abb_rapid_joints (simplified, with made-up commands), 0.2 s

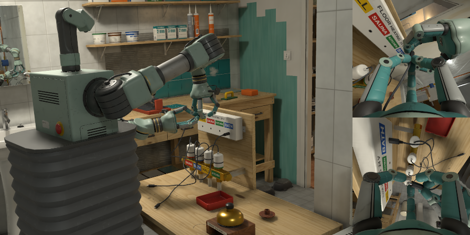R joints 113 17 -115 83 -98 90 64, 567 -90 306, 9 -5 -99, -86 50 -10, 22, tips 0 -20 132, 17 9 132, -16 8 132. L joints 56 23 -89 120 -18 -74 -63, 534 -71 312, 85 -52 12, -3 18 98, 1, tips 0 8 143, 8 -4 144, -7 -3 143. Torso joints 448. Base. Camera -637 -1254 662, 65 73 -20, 74 -67 -6
T_ROB_R: MoveAbsJ [112.8,16.8,-115.2,83.4,-98.5,90.2,63.8], v10, fine, tool0;
T_ROB_R: g_MoveTo 22.0;
T_ROB_R: Set_thumb [0.0,-19.6,131.6];
T_ROB_R: Set_index [16.7,9.4,131.7];
T_ROB_R: Set_middle [-16.3,8.3,131.9];
T_ROB_L: MoveAbsJ [56.1,23.0,-88.7,119.9,-17.7,-74.4,-63.4], v10, fine, tool0;
T_ROB_L: g_MoveTo 0.8;
T_ROB_L: Set_thumb [0.0,8.0,142.9];
T_ROB_L: Set_index [8.1,-4.2,143.5];
T_ROB_L: Set_middle [-7.4,-3.1,143.0];
Set_torso [448.2];
Set_base [0.0,0.0,0.0];

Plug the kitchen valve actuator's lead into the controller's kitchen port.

T_ROB_R: g_MoveTo 27.2;
T_ROB_R: Set_thumb [0.0,-21.6,132.3];
T_ROB_R: Set_index [18.6,10.2,132.5];
T_ROB_R: Set_middle [-19.1,10.6,132.6];
T_ROB_L: g_MoveTo 5.2;
T_ROB_L: Set_thumb [0.0,-4.5,135.6];
T_ROB_L: Set_index [-11.7,7.1,128.5];
T_ROB_L: Set_middle [11.8,7.2,128.4];
Set_base [0.1,0.0,0.0];
